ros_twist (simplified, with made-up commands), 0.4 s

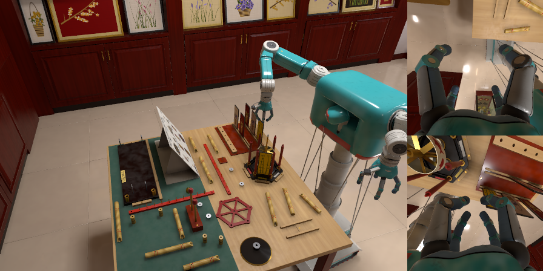R 356 -302 243, 0 0 -100, -59 -81 0, 30, tips 0 -22 123, 22 0 123, 0 22 123, -21 0 123. L 315 403 343, -1 -1 -100, 67 -74 0, 106, tips 0 60 123, 59 0 123, 0 -60 124, -60 0 123. Base. Camera 1227 865 1178, -31 -74 -59, -92 40 -2

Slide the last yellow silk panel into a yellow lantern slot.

right_twist: {linear: {x: -0.087, y: -0.163, z: -0.083}, angular: {x: 0.00, y: 0.00, z: -0.60}}
right_gripper: {position: 0.030}
right_thumb: {thumb_x: 0.000, thumb_y: 0.000, thumb_z: 0.000}
right_index: {index_x: 0.000, index_y: 0.000, index_z: 0.000}
right_middle: {middle_x: 0.000, middle_y: 0.000, middle_z: 0.000}
right_ring: {ring_x: 0.000, ring_y: 0.000, ring_z: 0.000}
left_twist: {linear: {x: -0.001, y: 0.000, z: 0.000}, angular: {x: 0.00, y: 0.00, z: 0.00}}
left_gripper: {position: 0.106}
left_thumb: {thumb_x: 0.000, thumb_y: 0.000, thumb_z: 0.000}
left_index: {index_x: 0.000, index_y: 0.000, index_z: 0.000}
left_middle: {middle_x: 0.000, middle_y: 0.000, middle_z: 0.000}
left_ring: {ring_x: 0.000, ring_y: 0.000, ring_z: 0.000}
cmd_vel: {linear: {x: 0.000, y: 0.000}, angular: {z: 0.000}}
